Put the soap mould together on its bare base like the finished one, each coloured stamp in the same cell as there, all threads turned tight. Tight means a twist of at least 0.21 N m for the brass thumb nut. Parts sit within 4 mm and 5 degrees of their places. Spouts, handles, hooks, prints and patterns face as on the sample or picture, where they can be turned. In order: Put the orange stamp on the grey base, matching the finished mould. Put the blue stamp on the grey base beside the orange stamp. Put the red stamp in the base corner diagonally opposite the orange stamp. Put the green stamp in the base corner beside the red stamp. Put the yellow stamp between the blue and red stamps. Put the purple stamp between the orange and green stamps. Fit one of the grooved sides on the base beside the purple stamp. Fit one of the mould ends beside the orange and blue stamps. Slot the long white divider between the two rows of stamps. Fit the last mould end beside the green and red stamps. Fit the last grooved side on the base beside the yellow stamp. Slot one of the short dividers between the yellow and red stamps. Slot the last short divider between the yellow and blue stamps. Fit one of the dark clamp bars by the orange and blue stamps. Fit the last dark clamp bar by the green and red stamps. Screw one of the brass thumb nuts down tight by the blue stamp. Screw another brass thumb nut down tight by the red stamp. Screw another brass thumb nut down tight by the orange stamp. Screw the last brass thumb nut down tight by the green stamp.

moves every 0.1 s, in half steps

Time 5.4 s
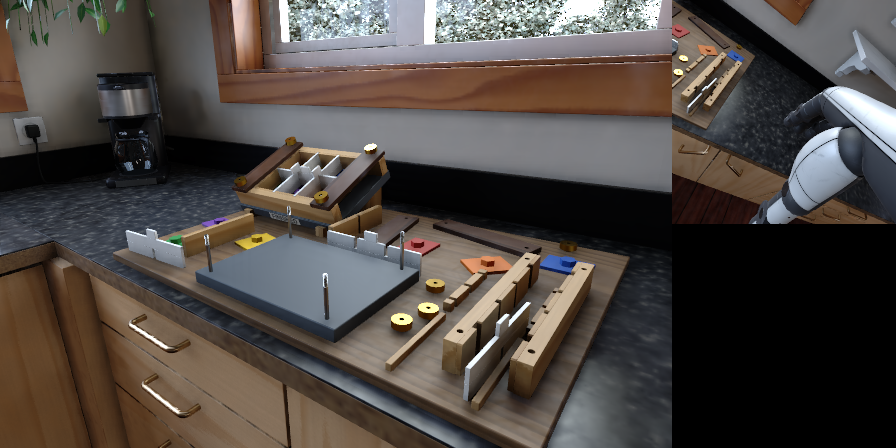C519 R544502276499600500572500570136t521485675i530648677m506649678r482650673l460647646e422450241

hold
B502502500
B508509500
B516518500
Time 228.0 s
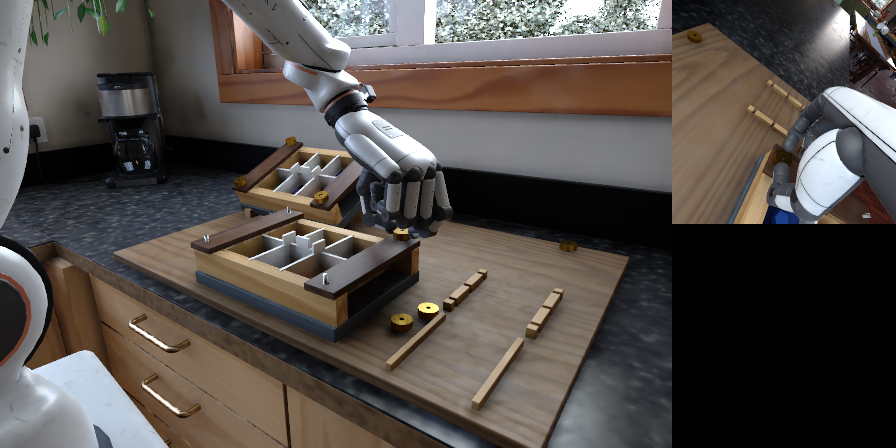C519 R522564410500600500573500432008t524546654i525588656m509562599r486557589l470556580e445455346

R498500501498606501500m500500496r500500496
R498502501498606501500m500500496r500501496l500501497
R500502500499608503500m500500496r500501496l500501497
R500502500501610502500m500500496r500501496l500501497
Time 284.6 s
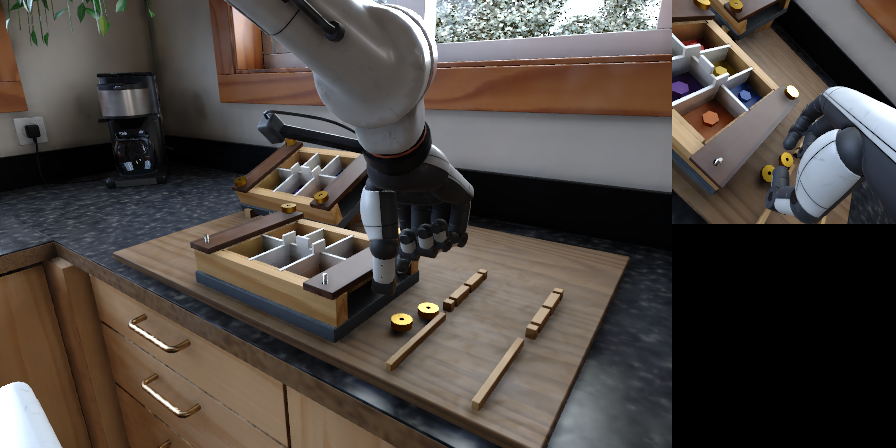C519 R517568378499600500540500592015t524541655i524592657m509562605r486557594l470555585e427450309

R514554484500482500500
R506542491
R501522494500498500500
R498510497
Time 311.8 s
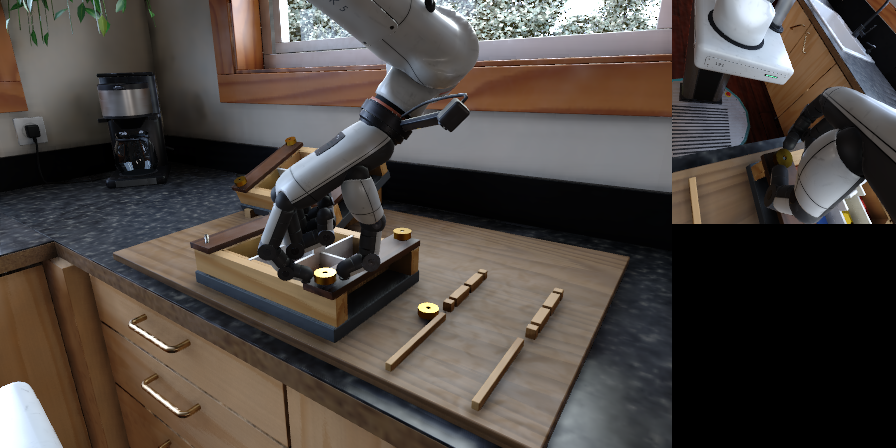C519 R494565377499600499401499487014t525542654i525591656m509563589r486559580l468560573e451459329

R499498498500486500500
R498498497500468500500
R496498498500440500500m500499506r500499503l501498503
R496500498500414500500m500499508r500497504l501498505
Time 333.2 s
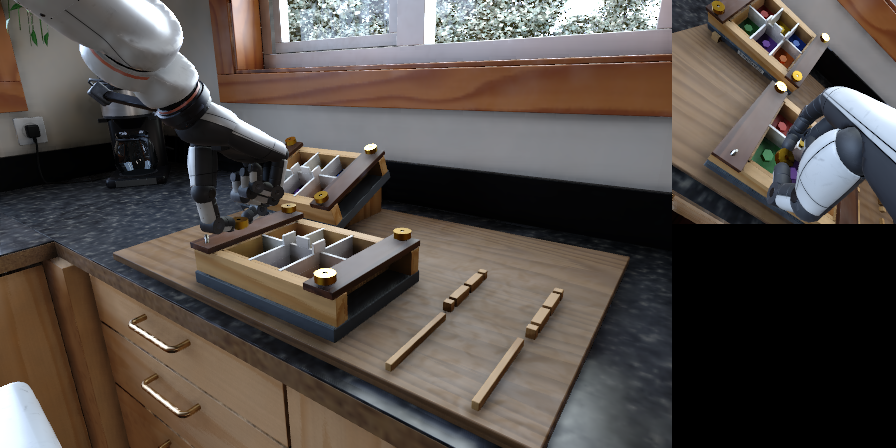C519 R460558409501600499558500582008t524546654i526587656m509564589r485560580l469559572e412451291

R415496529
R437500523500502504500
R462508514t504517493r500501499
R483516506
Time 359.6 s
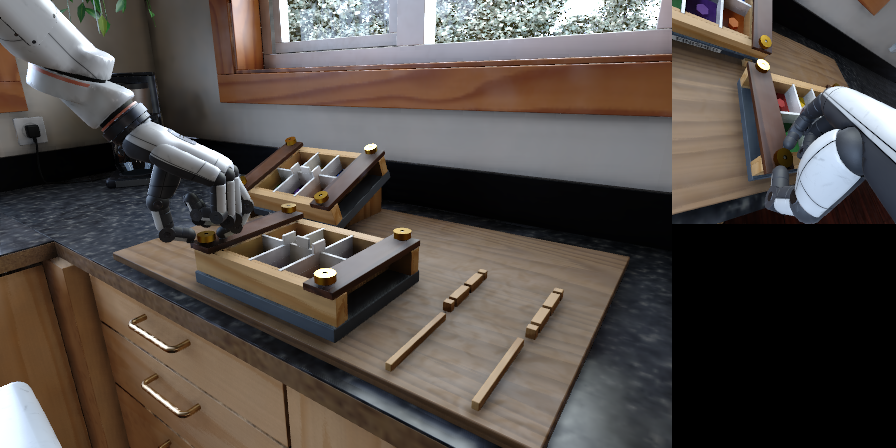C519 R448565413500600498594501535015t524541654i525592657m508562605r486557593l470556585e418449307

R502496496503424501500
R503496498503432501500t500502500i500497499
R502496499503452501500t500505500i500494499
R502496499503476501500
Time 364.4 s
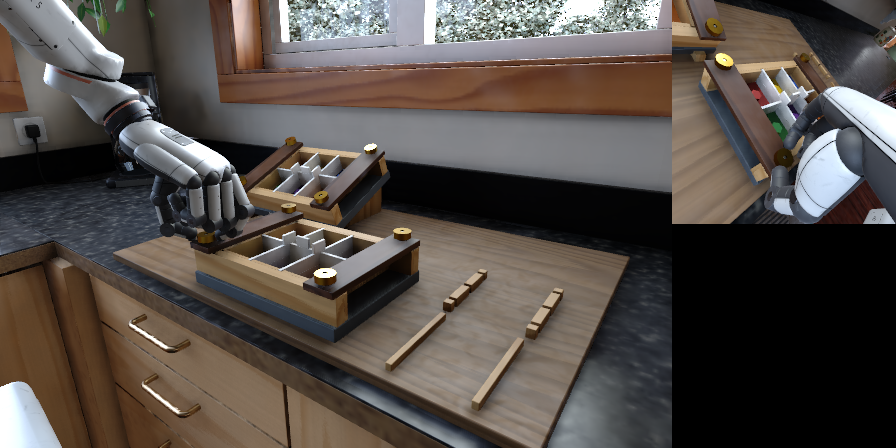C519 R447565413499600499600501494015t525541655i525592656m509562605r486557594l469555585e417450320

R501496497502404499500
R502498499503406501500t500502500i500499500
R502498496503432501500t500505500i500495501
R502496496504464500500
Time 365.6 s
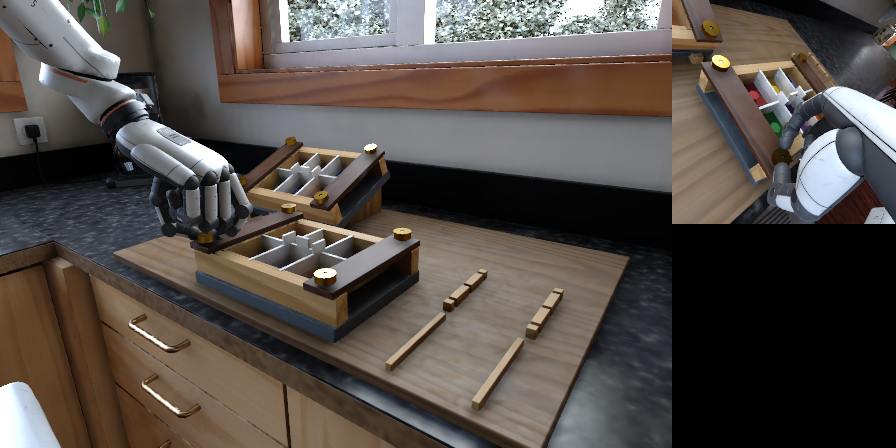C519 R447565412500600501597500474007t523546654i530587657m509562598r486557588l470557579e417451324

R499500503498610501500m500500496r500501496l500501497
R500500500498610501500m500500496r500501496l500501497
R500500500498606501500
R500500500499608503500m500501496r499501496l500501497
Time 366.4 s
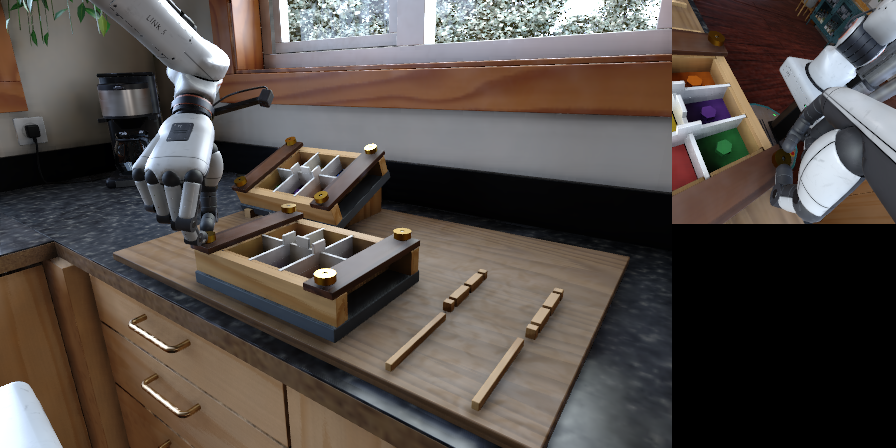C519 R446564414501600499488499401007t520546654i525586656m509563590r486559580l469559573e427463352

R503502498501540502500
R503502498501534502500t510523489i504480489r499502499
R503502498501526502500
R503502498501520502500
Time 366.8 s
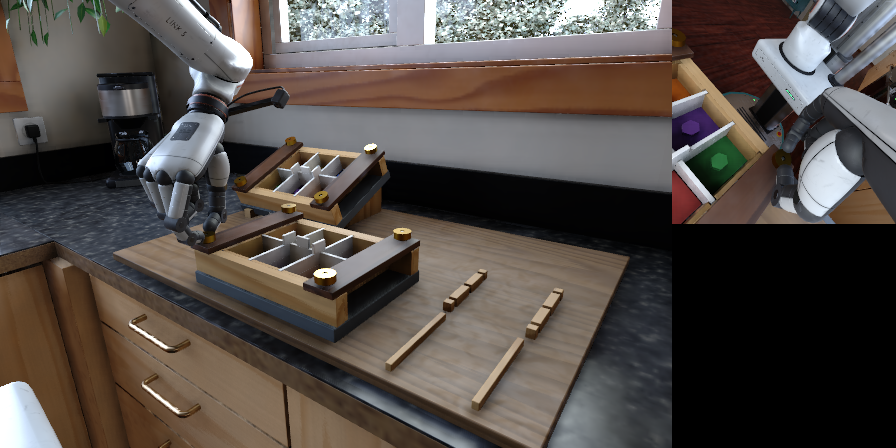C519 R446564414500600499464499407008t519546654i525586656m509564589r485561579l469560572e430464353

R502502496501514502500
hold
hold
R502502496500512500500t512523488
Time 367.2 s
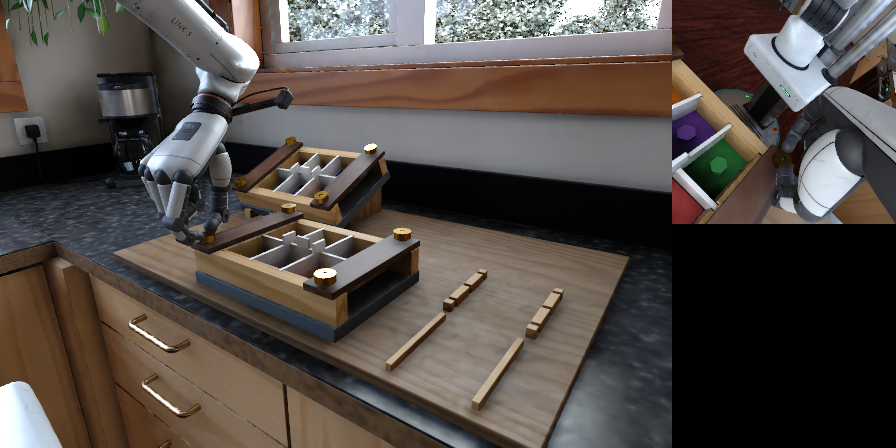C519 R446564414500600499459499409008t518546654i525586656m509564589r485561579l469560572e430464353

R503502498500522500500
R503502498500524500500
R502502496501524502500
hold
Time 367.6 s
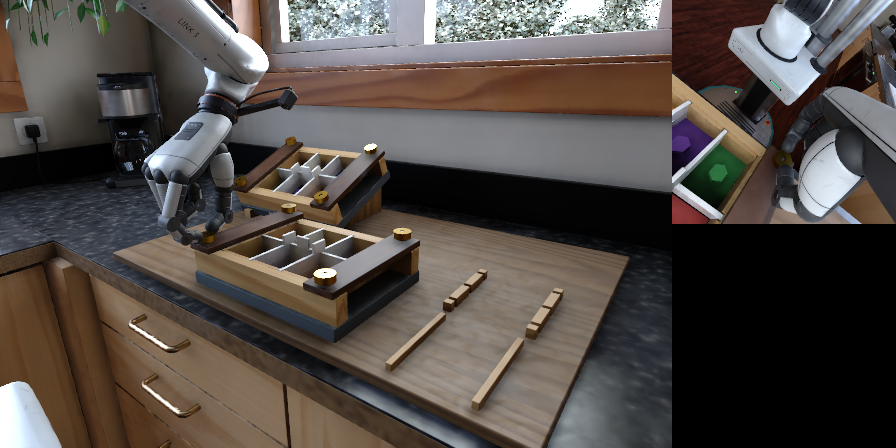C519 R446564414500600499446499416008t519546654i526586656m509564589r485561579l469560572e432464352

Rt513523488i503481490
R504502495502504499500
hold
R504502495
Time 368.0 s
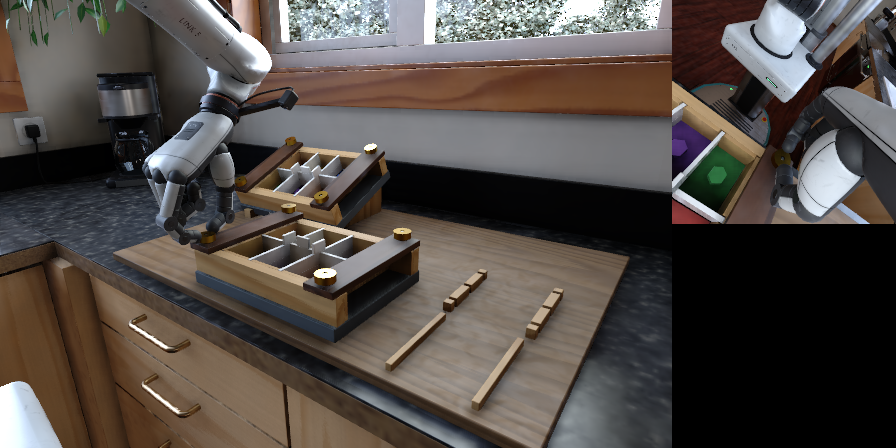C519 R446564414500600499444499417008t520546654i525586656m509564589r485561579l469560572e432464352

Rt510518492i503485493
Rt504506498i501495498
Rt500499500i500501500
Rt500498500
Rt500497500i500502500
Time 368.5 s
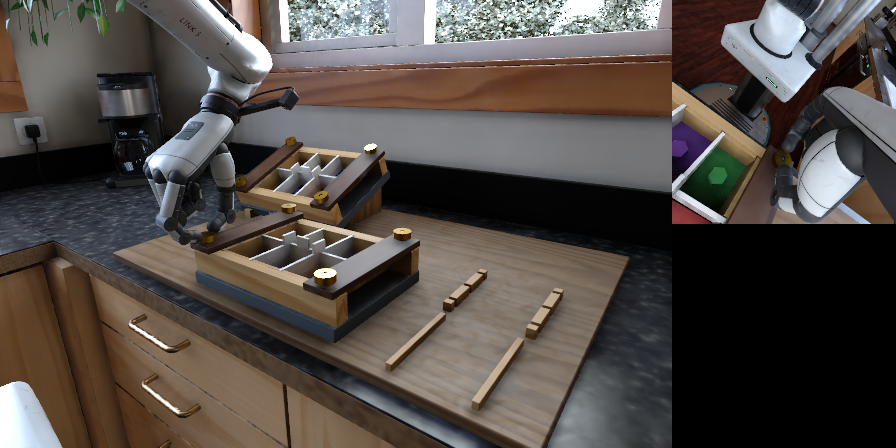C519 R446564414500600499443500418010t520545654i525587656m509564589r485561579l469560572e432464352

Rt500497500i499503500
hold
hold
R501496497t502500500i500501500m500498505r500499502l500499502
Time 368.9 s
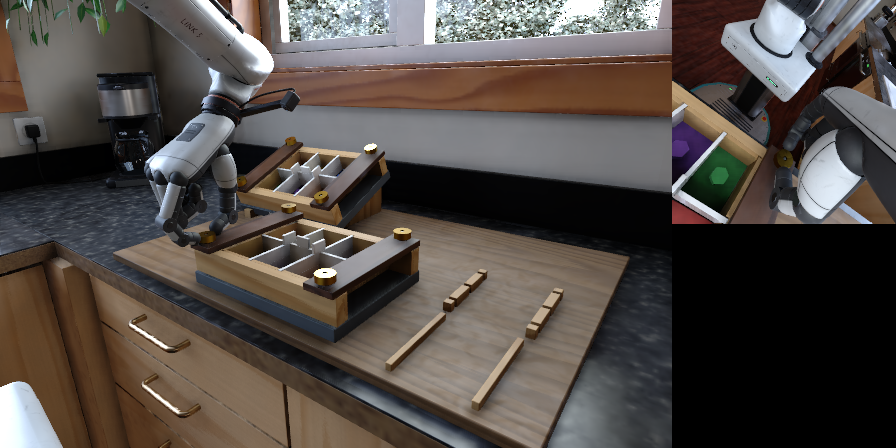C519 R447565414500600499443500418014t520542654i525590656m509564589r485561579l469560572e432464352

R501486497t503500500i500501500m500499508r500497509l501497507
R501472497t504500500m500499508r500498506l501498505
R500452493m500500509r501496506l501498507
R496434486m499500508r501497505l500500504
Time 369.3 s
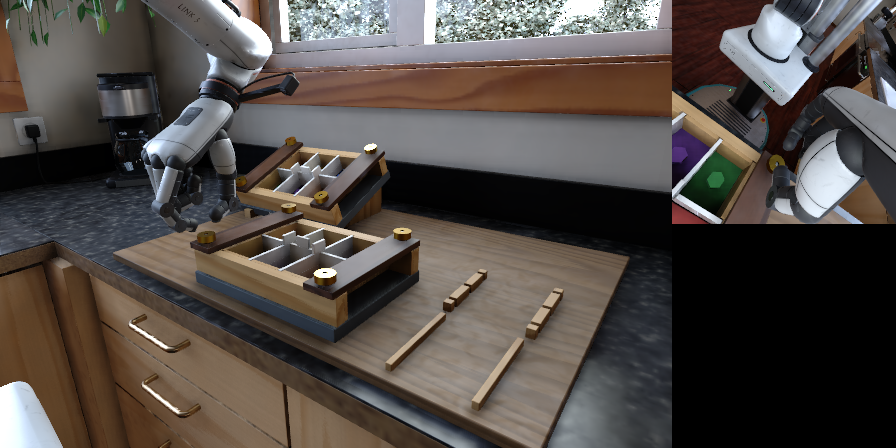C519 R447557413500600500443500418014t524542654i525591656m509562600r486557587l469557580e432463350

R492418472m499499507l500500502
R491412459m500500503r500500503l500500502
R489416452m500500502r499501502
R489426455r499501502
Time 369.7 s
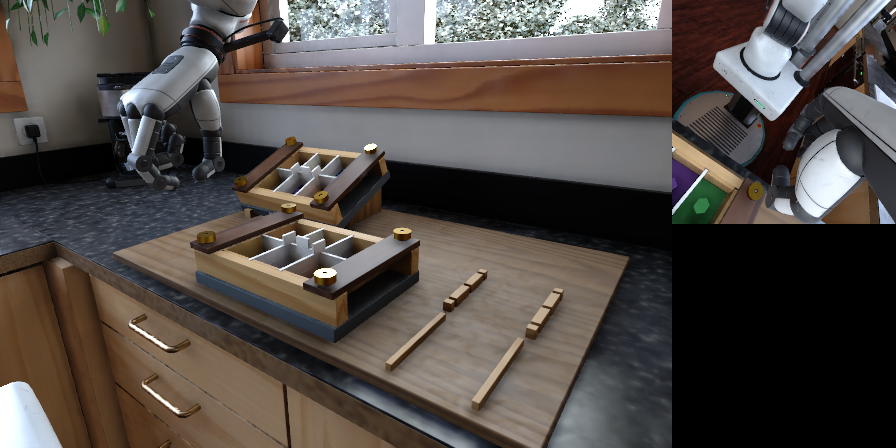C519 R445539405500600501443501418014t524542654i525591656m509562605r486556592l469557583e429457339

R492448468m500500501r500501502l501499501
R495470480r500501502l501499501
R498488489l501499501
Rl501499501
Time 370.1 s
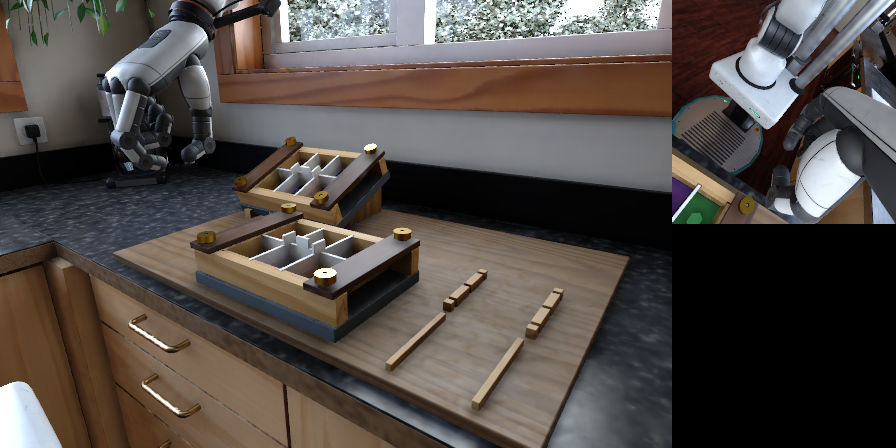C519 R443533402500600500443500418014t524542654i525591656m509562605r486557594l470556584e427455334

hold
R501498497
hold
hold
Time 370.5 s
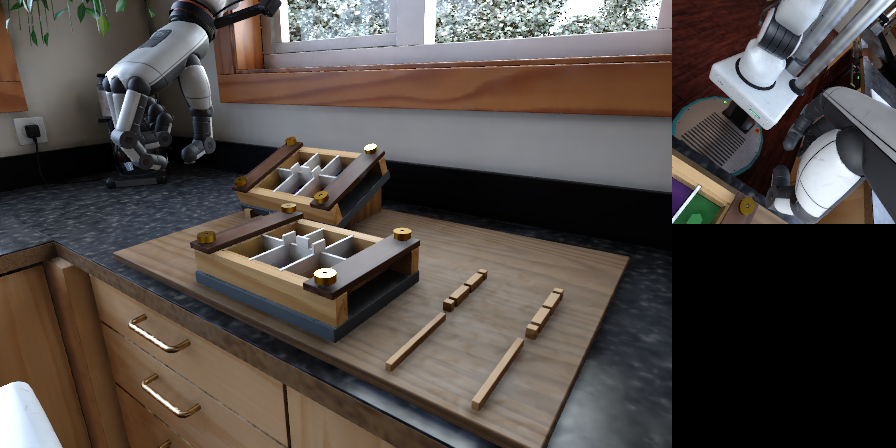C519 R443533402500600500443500418014t524542654i525591656m509562605r486557594l470555584e427455335

hold
hold
hold
hold
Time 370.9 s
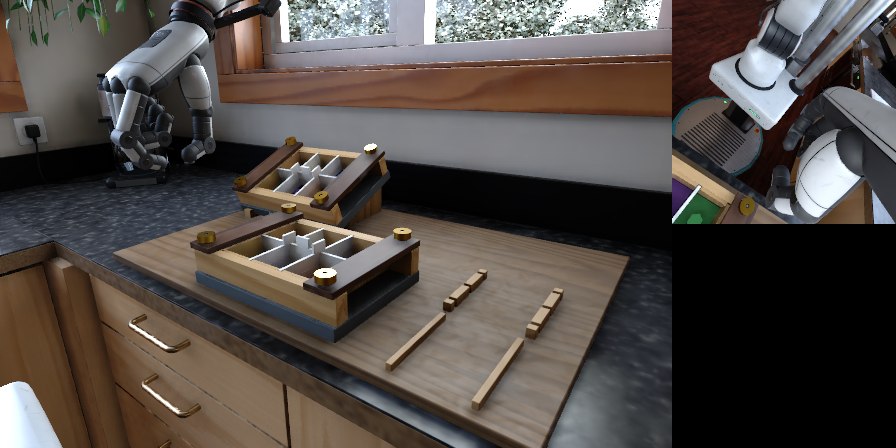C519 R443533402500600500443500418014t524542654i525591656m509562605r486557594l470555584e427455335

hold
hold
hold
hold
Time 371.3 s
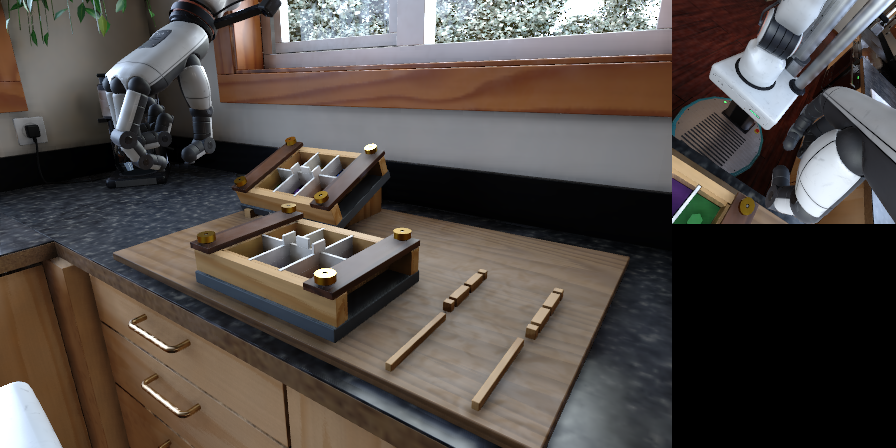C519 R443533402500600500443500418014t524542654i525591656m509562605r486557594l470555584e427455335

done
